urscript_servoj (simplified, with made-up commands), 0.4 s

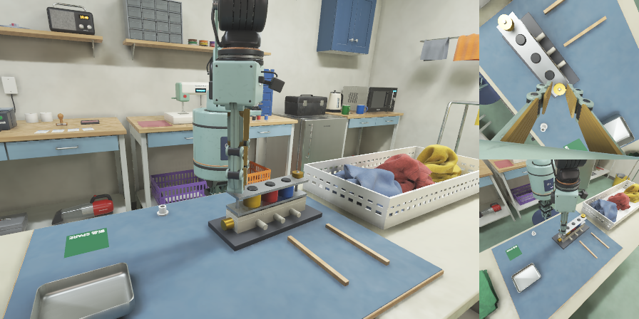R joints 24 43 99 1 38 107, 765 -319 148, 0 1 -100, 76 -65 0, 36. Torso joints 161. Base. Camera 1240 -586 354, -83 47 -29, 49 87 3
servoj([0.4120, 0.7569, 1.7244, 0.0100, 0.6636, 1.8642])
rq_move(202)
set_torso([0.161])
set_base([0.000, 0.000, 0.0000])

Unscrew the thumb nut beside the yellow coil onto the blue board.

servoj([0.4115, 0.7560, 1.7264, 0.0112, 0.6590, 2.5032])
rq_move(219)
set_base([0.000, 0.000, 0.0001])
